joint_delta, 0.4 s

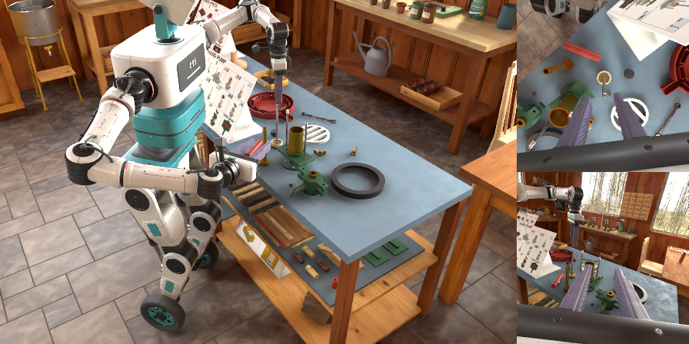R joints 65 81 -75 99 -10 62 -96, 443 -219 338, 16 98 -14, 99 -16 0, 40. L joints 113 70 -106 126 -81 89 -103, 356 290 235, 1 -1 -100, -37 93 -1, 40. Torso joints 384. Base. Camera 785 -1251 1037, -26 77 -59, 95 31 -1

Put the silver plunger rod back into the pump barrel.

R500500500501499499501500 L490502495502490495499500 B500500500
